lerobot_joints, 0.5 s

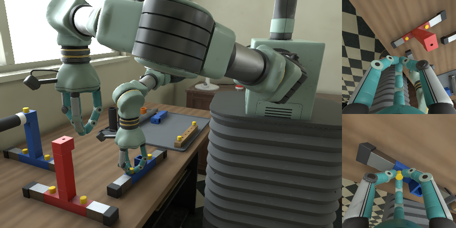R joints 84 -18 -101 65 -120 95 -25, 441 193 846, 0 -1 -100, -19 -98 1, 12, tips 0 -14 145, 13 7 146, -12 7 145. L joints 121 61 -111 98 -113 116 -12, 467 392 1061, 0 0 -100, 99 -14 0, 0, tips 0 8 146, 7 -4 147, -6 -4 147. Torso joints 352. Base. Camera 132 866 1280, 24 -92 -32, -96 -26 2
{"right_j1.pos": 84.4, "right_j2.pos": -18.1, "right_j3.pos": -101.2, "right_j4.pos": 64.6, "right_j5.pos": -119.5, "right_j6.pos": 95.0, "right_j7.pos": -24.5, "right_grip.pos": 8, "right_thumb_x.pos": 0.0, "right_thumb_y.pos": -13.8, "right_thumb_z.pos": 144.9, "right_index_x.pos": 12.7, "right_index_y.pos": 7.1, "right_index_z.pos": 145.5, "right_middle_x.pos": -11.9, "right_middle_y.pos": 6.8, "right_middle_z.pos": 145.4, "left_j1.pos": 121.0, "left_j2.pos": 60.9, "left_j3.pos": -111.3, "left_j4.pos": 97.6, "left_j5.pos": -113.3, "left_j6.pos": 115.5, "left_j7.pos": -12.1, "left_grip.pos": 0, "left_thumb_x.pos": 0.0, "left_thumb_y.pos": 7.6, "left_thumb_z.pos": 146.2, "left_index_x.pos": 7.1, "left_index_y.pos": -3.6, "left_index_z.pos": 146.6, "left_middle_x.pos": -6.0, "left_middle_y.pos": -4.0, "left_middle_z.pos": 146.6, "t1.pos": 352.2, "forward.pos": 0.0, "left.pos": 0.0, "turn_left.pos": 0.0}

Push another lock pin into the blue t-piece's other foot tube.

{"right_j1.pos": 86.0, "right_j2.pos": -17.7, "right_j3.pos": -100.6, "right_j4.pos": 65.8, "right_j5.pos": -118.9, "right_j6.pos": 96.0, "right_j7.pos": -24.4, "right_grip.pos": 34, "right_thumb_x.pos": 0.0, "right_thumb_y.pos": -34.0, "right_thumb_z.pos": 146.0, "right_index_x.pos": 31.6, "right_index_y.pos": 17.5, "right_index_z.pos": 145.7, "right_middle_x.pos": -31.1, "right_middle_y.pos": 18.3, "right_middle_z.pos": 145.7, "left_j1.pos": 121.1, "left_j2.pos": 60.9, "left_j3.pos": -111.3, "left_j4.pos": 97.8, "left_j5.pos": -113.3, "left_j6.pos": 115.6, "left_j7.pos": -12.0, "left_grip.pos": 0, "left_thumb_x.pos": 0.0, "left_thumb_y.pos": 3.5, "left_thumb_z.pos": 144.6, "left_index_x.pos": 3.0, "left_index_y.pos": -1.5, "left_index_z.pos": 143.7, "left_middle_x.pos": -1.3, "left_middle_y.pos": -1.9, "left_middle_z.pos": 144.5, "t1.pos": 352.2, "forward.pos": -0.1, "left.pos": -0.1, "turn_left.pos": 0.0}
